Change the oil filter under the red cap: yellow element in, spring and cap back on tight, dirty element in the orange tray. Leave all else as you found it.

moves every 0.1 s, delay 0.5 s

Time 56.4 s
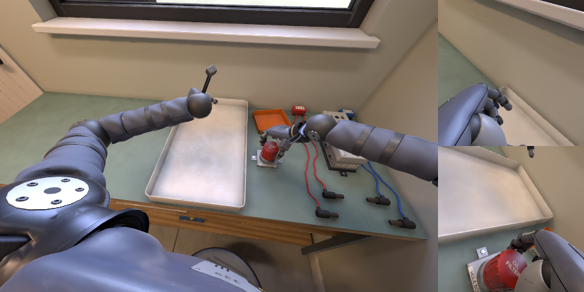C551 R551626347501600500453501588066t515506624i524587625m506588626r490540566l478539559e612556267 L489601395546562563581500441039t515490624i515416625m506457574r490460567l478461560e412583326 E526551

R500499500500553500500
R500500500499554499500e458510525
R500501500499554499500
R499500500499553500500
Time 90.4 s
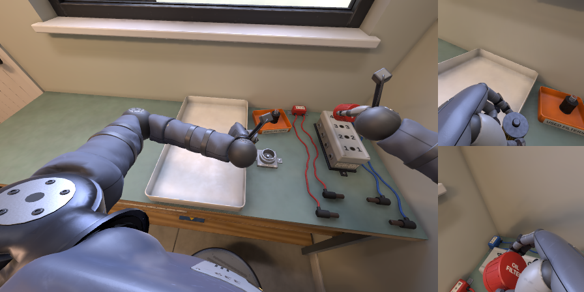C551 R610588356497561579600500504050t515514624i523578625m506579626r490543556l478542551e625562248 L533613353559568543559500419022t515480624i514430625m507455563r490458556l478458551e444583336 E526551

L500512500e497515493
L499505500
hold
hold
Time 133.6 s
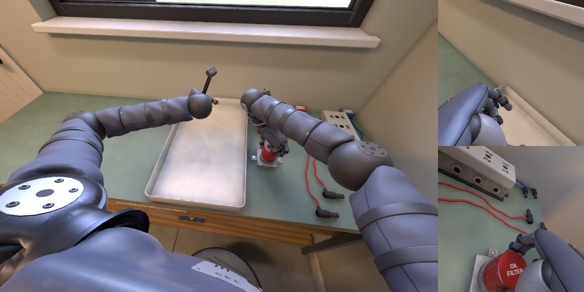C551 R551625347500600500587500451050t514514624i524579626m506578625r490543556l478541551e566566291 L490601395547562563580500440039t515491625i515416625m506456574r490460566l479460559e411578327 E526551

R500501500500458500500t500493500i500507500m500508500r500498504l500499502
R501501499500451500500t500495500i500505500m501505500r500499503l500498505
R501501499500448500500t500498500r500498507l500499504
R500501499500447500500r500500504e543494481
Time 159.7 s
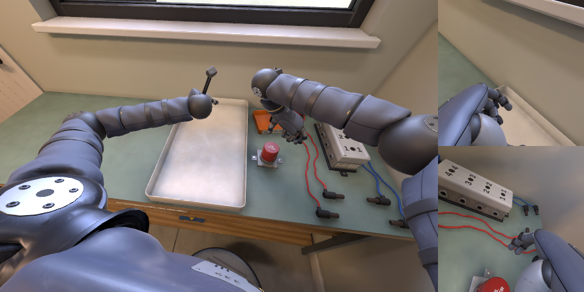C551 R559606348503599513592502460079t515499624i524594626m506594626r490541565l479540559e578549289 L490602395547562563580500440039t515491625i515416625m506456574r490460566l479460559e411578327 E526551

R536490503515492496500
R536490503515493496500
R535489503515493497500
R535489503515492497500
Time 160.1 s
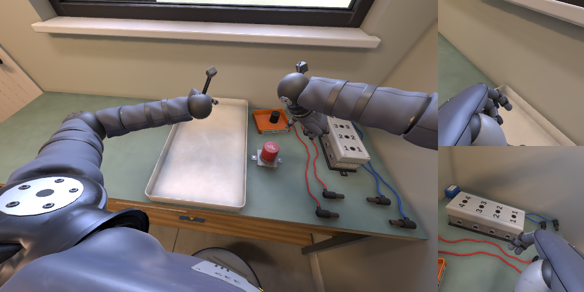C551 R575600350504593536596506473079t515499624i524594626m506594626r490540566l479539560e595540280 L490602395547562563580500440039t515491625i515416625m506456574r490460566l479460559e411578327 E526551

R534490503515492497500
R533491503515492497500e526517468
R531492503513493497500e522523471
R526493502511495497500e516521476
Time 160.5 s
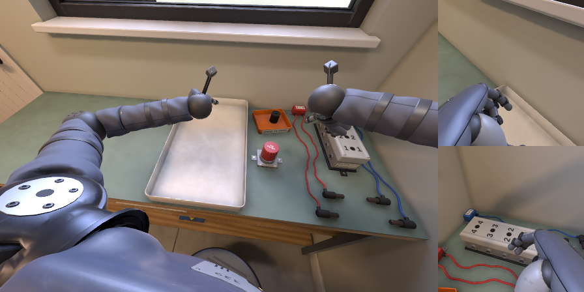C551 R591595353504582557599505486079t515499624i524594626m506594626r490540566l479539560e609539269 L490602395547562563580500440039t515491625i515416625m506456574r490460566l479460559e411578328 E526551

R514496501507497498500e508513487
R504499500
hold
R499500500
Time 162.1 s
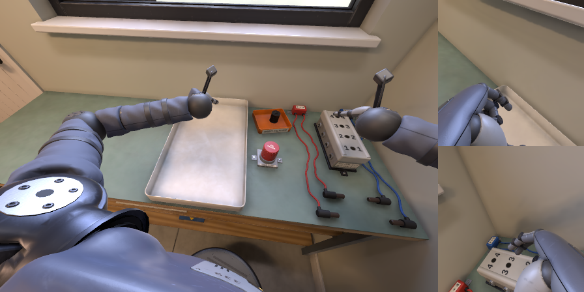C551 R611588355498561579600500503079t515499624i524594626m506594626r490540566l479539560e626548249 L490601395547562563580500440039t515491625i515416625m506456574r490460566l479460559e411578328 E526551

hold
hold
hold
hold
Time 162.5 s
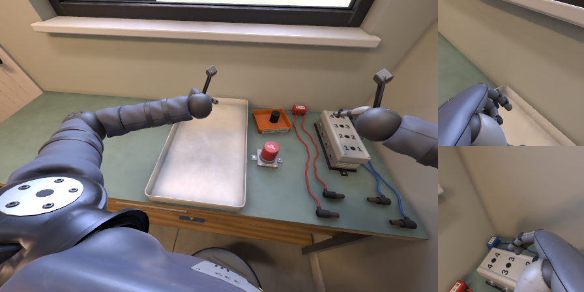C551 R611588355498561579600500503079t515499624i524594626m506594626r490540566l479539560e626548249 L490601395547562563580500440039t515491625i515416625m506456574r490460566l479460559e411578328 E526551

done
